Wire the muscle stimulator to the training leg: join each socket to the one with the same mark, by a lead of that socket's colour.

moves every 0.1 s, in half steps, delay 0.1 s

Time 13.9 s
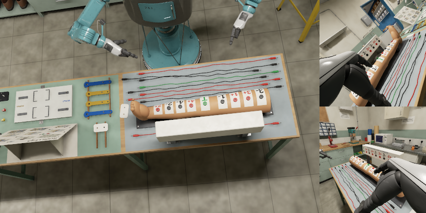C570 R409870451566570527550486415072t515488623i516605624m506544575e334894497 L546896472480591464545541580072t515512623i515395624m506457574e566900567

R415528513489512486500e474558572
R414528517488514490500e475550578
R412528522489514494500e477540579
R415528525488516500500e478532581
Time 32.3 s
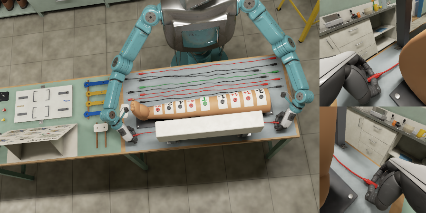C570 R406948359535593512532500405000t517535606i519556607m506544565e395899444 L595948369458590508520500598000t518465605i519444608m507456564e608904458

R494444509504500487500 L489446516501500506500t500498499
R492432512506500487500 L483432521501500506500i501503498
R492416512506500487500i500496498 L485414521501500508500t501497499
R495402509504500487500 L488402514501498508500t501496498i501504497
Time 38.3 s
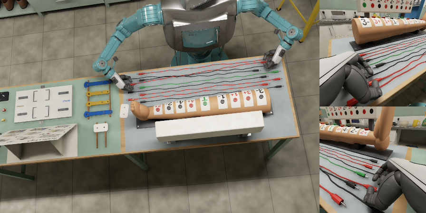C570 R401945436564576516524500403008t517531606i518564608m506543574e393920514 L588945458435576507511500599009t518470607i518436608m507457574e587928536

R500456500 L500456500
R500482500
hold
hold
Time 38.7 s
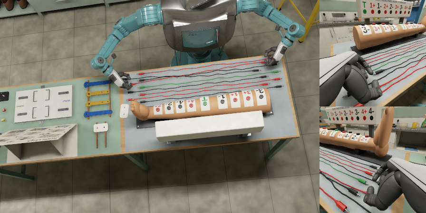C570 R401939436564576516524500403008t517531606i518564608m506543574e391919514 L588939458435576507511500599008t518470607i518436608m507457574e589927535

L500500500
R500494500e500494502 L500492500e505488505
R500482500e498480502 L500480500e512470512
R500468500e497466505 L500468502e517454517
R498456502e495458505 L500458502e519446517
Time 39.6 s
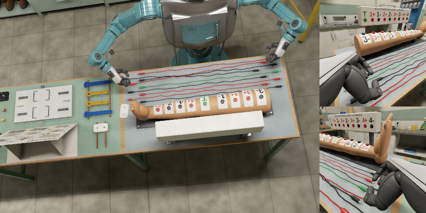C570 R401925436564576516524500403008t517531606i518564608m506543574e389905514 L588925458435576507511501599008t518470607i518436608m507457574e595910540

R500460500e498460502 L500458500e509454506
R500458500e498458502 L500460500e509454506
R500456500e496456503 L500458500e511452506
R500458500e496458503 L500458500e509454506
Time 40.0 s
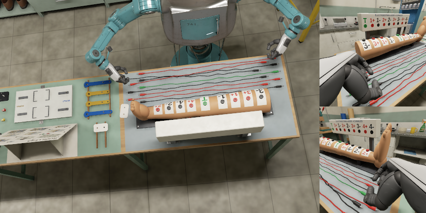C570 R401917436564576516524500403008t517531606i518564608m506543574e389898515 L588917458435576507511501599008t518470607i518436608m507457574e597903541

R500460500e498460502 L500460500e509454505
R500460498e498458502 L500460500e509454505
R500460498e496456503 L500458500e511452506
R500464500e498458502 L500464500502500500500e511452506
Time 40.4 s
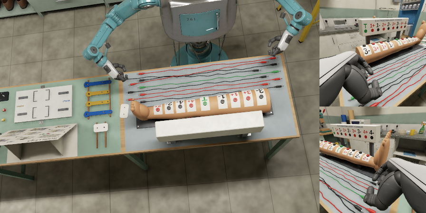C570 R401907436564576516524500403008t517531606i518564608m506543574e388887515 L588907458435576507511501599008t518470607i518436608m507457574e599890543

R500476500e503464504 L500476500e507456507
R500490500e502480502 Le505472505
hold
hold
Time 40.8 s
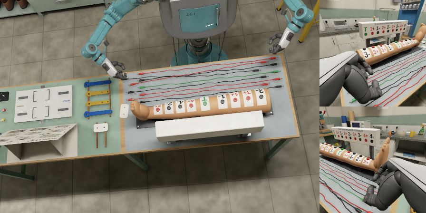C570 R401903436564576516524500403008t517531606i518564608m506543574e388882515 L588903458435576508511500599008t518470607i518436608m507457574e601884544

hold
hold
R508510509499502514500 L504512501500498486500
R515524516497504529500 L511524504499496472500
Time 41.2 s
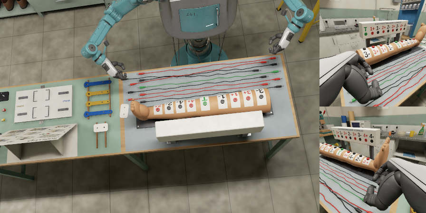C570 R401903436563576516524500403008t517531606i518564608m506543574e388882517 L588904458436576507511500599008t518470607i518436608m507457574e601884544

R517532517494506536500 L513532506498494466500
R515538514494506536500 L515532505498494464500
R514544512494504536500 L515534503500496464500
R514544512494504536500 L515534503500496464500
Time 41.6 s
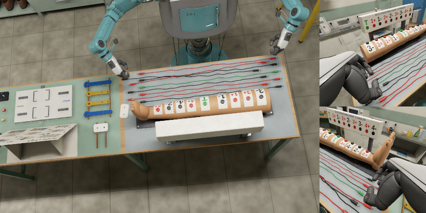C570 R403912439542590511520502402008t517531606i518564608m506544574e393884525 L592911459457590505507498600008t518470607i518436608m507457574e598883548

R517540513494504534500 L515534503500496464500
R517536515494504534500 L515532505498494464500
R517536517494504536500 L515532505498494464500
R517536517494506536500 L513534504500496464500
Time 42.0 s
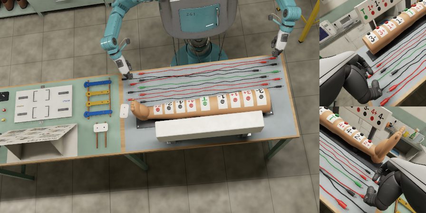C570 R406921442518598506516503401008t517531606i518564608m506544574e400885533 L596919460482598503503498600008t518470607i518436608m507457574e594883552

R517538515496506535500 L513534504500496464500
R517542513496504535500 L513534506500494465500
R514546512494504536500 L511532506498494466500
R514546512494504536500 L509532506498496464500
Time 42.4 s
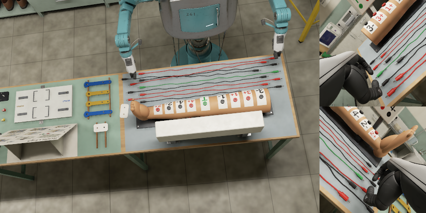C570 R408928444495600502512503401008t517531606i518564608m506544574e407887538 L600925461504600503499497600008t518470607i518436608m507457574e589885554

R517536515494504536500e562510528 L506530509500496464500
R518524521494504536500e552500531 L504528509500494464500
R519510529494506536500e549492534 L500528510500494464500e441510510
R520500531496504535500e544488533 L497530509500496465500e453504510
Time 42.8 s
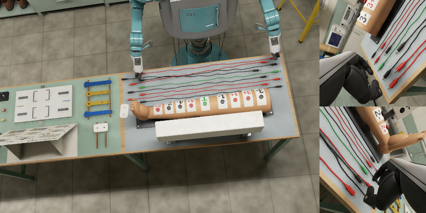C570 R411936448467594498508501400008t517531606i518564608m506544574e422889546 L602932463533594503494499600008t518470607i518436608m507457574e574888557

R513496518498502523500e528492519 L497520507500498478500e475500507
hold
R498500500
hold
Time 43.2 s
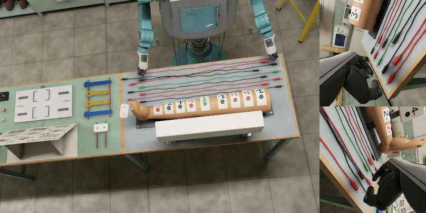C570 R413935452455589497507500400008t517531606i518564608m506544574e426888549 L602935464545589503493500600008t518470607i518436608m507457574e571888558

hold
hold
hold
R498500500
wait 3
R500520502496500501500e493494505 L500518498e510498500
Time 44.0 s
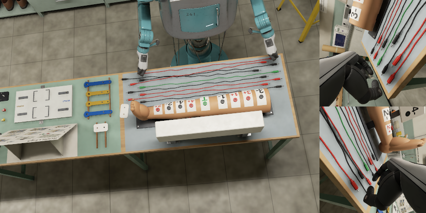C570 R413935452455589497507500400008t517531606i518564608m506544574e425888549 L602935464545589503493500600008t518470607i518436608m507457574e571888558

R500540502492500499500e487492506 L500538498e518496501
R500548500492500499500e487494504 L500548500500502500500e514498500
R502546500492502499500e490498500 L498548500e512500498
R502540500e489500498 L498538498e511500496
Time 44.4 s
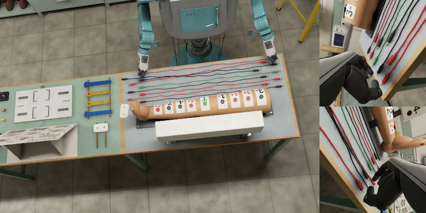C570 R413942452455589494506496400008t517531606i518564608m506544574e424887549 L602942464545589503494500600008t518470607i518436608m507457574e574888557

R502530500498500498500e489500496 L500528500e512500498
R500518502e487498498 L500520502
R499512504e488496500 L501512504
R499506504e492496501 L499506506
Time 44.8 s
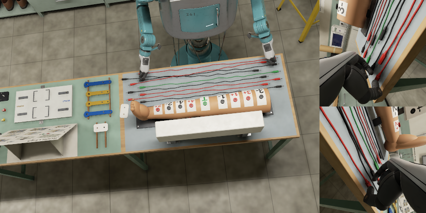C570 R413948452455589492506494400008t517531606i518564608m506544574e421886549 L602948464545589503494500600008t518470607i518436608m507457574e576888557

R499504504 L499504508
R499504506 L500504510
R499504506 L499504508
R500510502e498502498 L500510502
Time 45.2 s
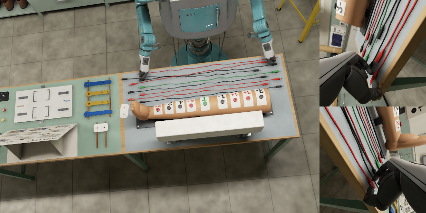C570 R413950453455589492506494400008t517531606i518564608m506544574e421886549 L602950465545589503494500600008t518470607i518436608m507457574e575887558

R501514496e492504491 L499516496
R501510494e492504491
R500506498 L500506498
Rt502499501
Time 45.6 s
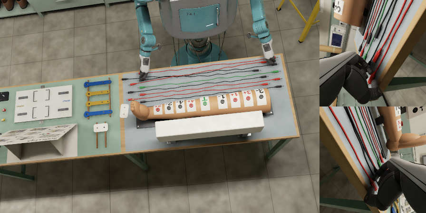C570 R413951453455589492506494400008t516531606i518564608m506544574e420886548 L602951465545589503494500600008t517470606i518437607m507457574e574888557

Rt501504501i500495500 Lt500495500i500504501
L500504500500500500500
Lt501496500
R500506500i500495500 Lt501498500i501505500
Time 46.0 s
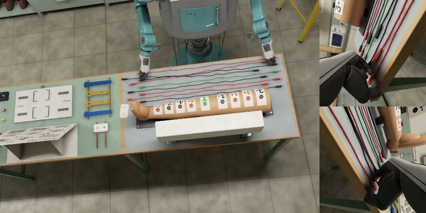C570 R413951453455589492506494400004t516533606i518561608m506544574e419886548 L602951465545589502494501600004t517467606i518439607m507457574e574888557

Lt500498500
Rt501502500i500495500 Lt500501500i500500501
Rt501499500i500499500 Lt500501499i500501499
Rt502501499i501498499m500500498 Lt500499498i500503498m500500497
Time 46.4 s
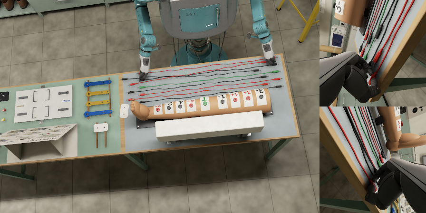C570 R413951452455589491506493400001t516534606i518558608m506544574e419886548 L602951465545589502494501600001t517465606i519441608m507457574e574888557

Rt502503498i501496498m500500497 Lt501496498i501504498
Rm500500497 L498504502m500500497
Rt501505498i500495498m500500497 Lt501496499i501504499m500500497
Rm500500497 Lm500500497
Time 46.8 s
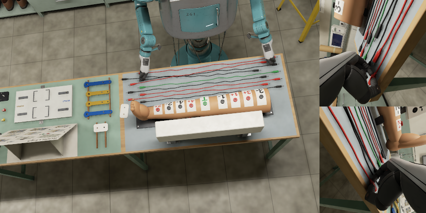C570 R413951452455589491506493400001t517535605i519558607m507544572e419886548 L602951465545589502494500600001t518465605i519442606m507457571e574888557

Rt501504499m500500497 Li500505499m500500497
Lm500500497
Ri501495498m500500497 Lt501495498m500500497
R500502502 L498500502
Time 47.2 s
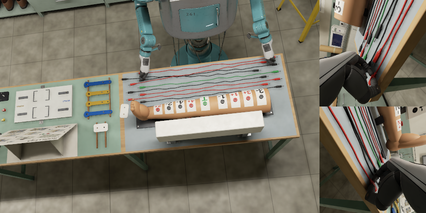C570 R413951452455589491506493400001t517535605i518558607m507544568e419886548 L602951465545589502494501600001t518465606i518442607m507457567e574888557

R502492502t501505498i501494498m500500497 L498492502t501494498i501506498m500500497
R505480503m500500497 L496480501m500499498
R506468501t501505498i501495498 L496466501t500496498i501504498m500499498
R513460496500494500500t501503499i501497499m500501498 L489456494495496505500t500498499i500502499m500499499
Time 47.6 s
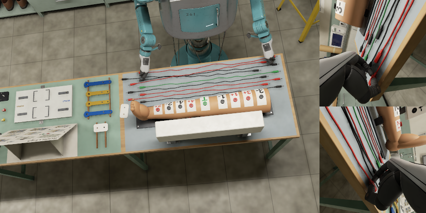C570 R413949453455589492506494400001t517535606i518557608m507544565e419886549 L601949465545589503494500600001t518465606i518443608m507457564e574887558

R526454487498486498500t500502499m500501500 L475446486488490512500m500499501
R537456479497478496500m500501501 L466444478483486519500m500500502e498498502
R544462472497472494500m500500502 L462452470480482522500e501502496
R549468465497470494500 L461462464478482522500e500508490
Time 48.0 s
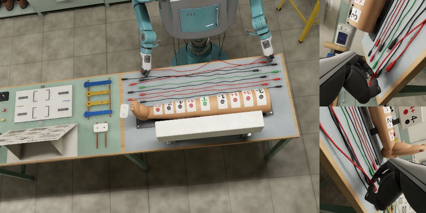C570 R418940450457589487515492401001t517535606i519557608m507545564e414884548 L596939462538593498487507599001t518465606i518442608m507455564e574887559

R548472463497470494500 L463468462478480522500e501512486
R548474463497470492500 L463474462478482522500e495514485
R548476463497470492500 L465476462478482522500t500497499i500503499m500500501e489514484
R548474463497470492500 L465478462478482522500e493514481
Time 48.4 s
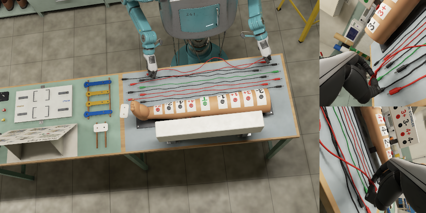C570 R430933441466591475538489408001t517535606i519557608m507544565e402885538 L587931453521597485470521593001t518465606i518442608m507456565e573890555

R549474465497470494500 L465478462478482522500e498514480
R549472465497470494500 L465478464478482524500i501503498e498514480
R549470467497470494500 L465476464476482525500e498512480
R549470469499470492500 L463474466476480525500e496512478
